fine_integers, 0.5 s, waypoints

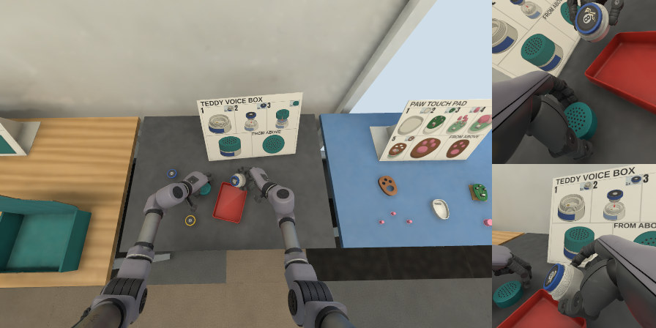R 472 45 83, 0 69 -73, 98 16 15, 33, tips 15 13 124, 23 78 126, 5 45 63, -12 43 56, -28 40 51. L 438 210 22, 0 -1 -100, -87 50 0, 68, tips 15 -5 124, 24 -89 125, 5 -88 126, -12 -42 60, -27 -39 55. Base. Camera 216 4 933, 36 3 -93, 8 -100 0
47185,4493,8304,-15995,-19904,-7948,3325,1474,1332,12436,2333,7842,12559,500,4471,6314,-1176,4282,5610,-2775,4014,5065,43849,21030,2170,15669,-27159,52,6803,1528,-523,12444,2429,-8854,12546,500,-8799,12565,-1157,-4163,6021,-2735,-3866,5492,0,0,0

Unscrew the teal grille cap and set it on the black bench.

47191,4487,8329,-15993,-19901,-7950,1834,2072,5021,11441,2037,4296,11379,500,4473,6306,-1163,4243,5607,-2742,3975,5100,43912,18242,7561,14685,-27202,3123,6355,1534,-837,12443,2410,-8701,12548,500,-8599,12565,-1156,-4057,6525,-2730,-3746,5959,2,1,-3
